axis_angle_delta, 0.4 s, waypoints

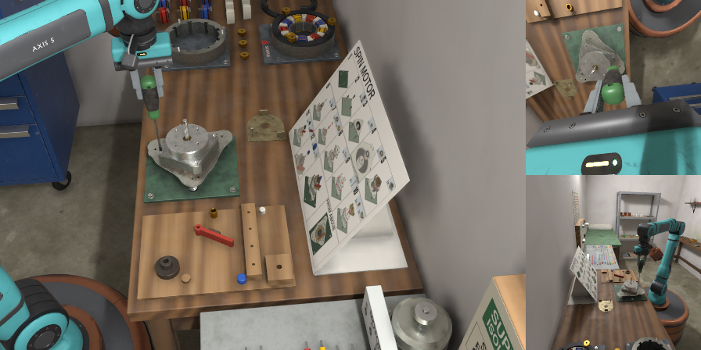R 455 126 1041, 0 0 -100, -96 28 0, 31. Camera 233 -841 1801, 30 62 -73, 89 -46 -1

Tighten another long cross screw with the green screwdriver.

position: 0.0 -0.1 -0.1; rotation: 0.01 -0.01 -1.00 57.1; gripper: 2.2
